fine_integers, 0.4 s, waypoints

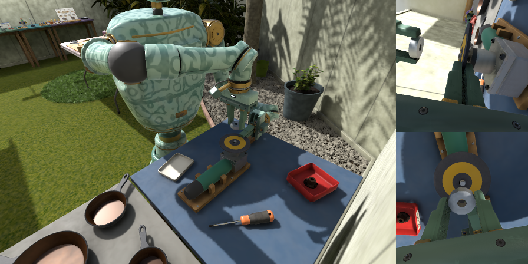R 441 38 206, 0 0 -100, -99 -11 0, 35. L 430 89 121, 19 -98 1, 0 -1 -100, 3. Base. Camera 832 -388 585, -67 46 -58, 60 80 -5
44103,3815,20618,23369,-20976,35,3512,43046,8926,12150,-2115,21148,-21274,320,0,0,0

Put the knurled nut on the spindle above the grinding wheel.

44075,3817,20664,23372,-20978,40,47,43017,9044,11470,-2110,21113,-21305,0,10,-4,-4
